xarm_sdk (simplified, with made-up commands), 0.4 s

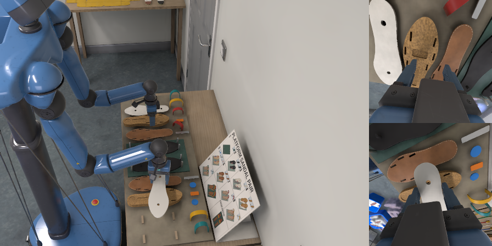R 466 -221 118, 0 0 -100, 98 -21 0, 59. L 464 229 73, 0 -1 -100, 6 -100 1, 69. Base. Camera 378 -1263 1526, 13 70 -70, 99 -14 4
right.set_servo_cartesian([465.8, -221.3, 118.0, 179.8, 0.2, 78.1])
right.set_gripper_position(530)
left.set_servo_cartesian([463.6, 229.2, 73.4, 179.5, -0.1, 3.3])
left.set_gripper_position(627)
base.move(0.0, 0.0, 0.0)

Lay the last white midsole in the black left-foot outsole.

right.set_servo_cartesian([441.8, -152.8, 117.6, 180.1, 0.1, 119.5])
right.set_gripper_position(439)
left.set_servo_cartesian([497.2, 329.2, 74.7, 179.9, -0.3, 3.3])
base.move(0.0, -0.1, 0.0)
